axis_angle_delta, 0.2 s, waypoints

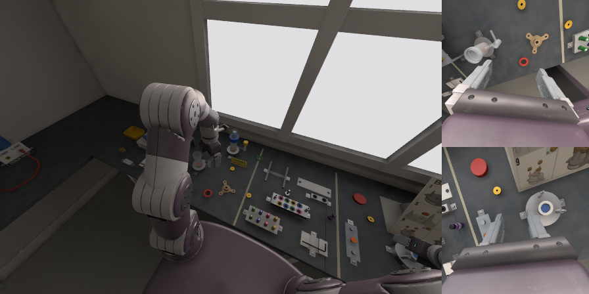R 410 -559 114, 50 -8 -86, -16 -99 0, 48. L 392 258 222, -1 0 -100, -54 -84 0, 94. Base. Camera 13 32 794, 60 28 -75, 42 -91 0

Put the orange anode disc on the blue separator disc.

right position: -0.8 5.8 -0.3; rotation: 0.01 0.02 1.00 3.5
left position: 0.0 0.0 0.0
base: 0.0 0.0 0.0
